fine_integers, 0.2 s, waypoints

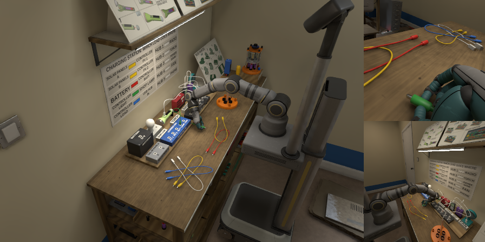R 458 46 5, -49 -11 -87, -21 98 0, 2, tips 15 28 90, 16 47 91, 6 37 55. Base. Camera -6 1222 1002, 37 -71 -60, -89 -46 0
45820,4640,511,2826,-26074,776,207,1474,2754,8959,1607,4748,9136,554,3695,5512,0,0,0

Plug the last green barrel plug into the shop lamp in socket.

45836,4682,3563,2826,-26074,778,0,1549,3180,8762,1671,4323,8896,554,3695,5312,3,0,1
